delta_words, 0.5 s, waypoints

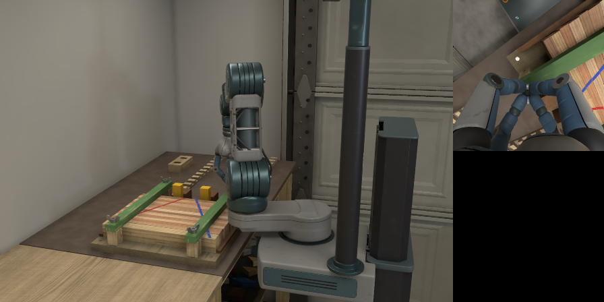R 11 557 1589, 0 100 0, -99 0 11, 14, tips 0 -18 154, 16 0 153, 0 14 153, -16 0 153. Base. Camera 679, 0 27 96, 100 1 0

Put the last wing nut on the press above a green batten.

R left 2 down 12 tipright 1 close 14t500501499i497500499m500497499r503500499 B500500500
